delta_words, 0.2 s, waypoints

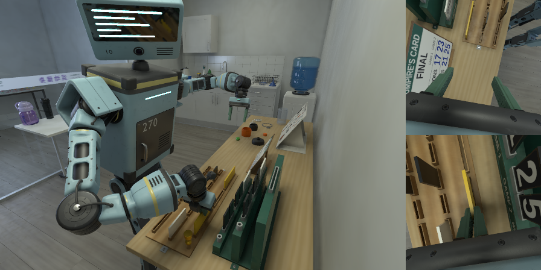R -2 568 601, 16 94 32, 89 0 -45, 5. L 192 358 1095, -16 94 -31, -89 0 45, 77. Base. Camera 632, 0 38 92, 100 1 0

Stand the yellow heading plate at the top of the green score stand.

R right 2 up 23 tipaway 0 close 5 L right 0 tipaway 1 B499500500
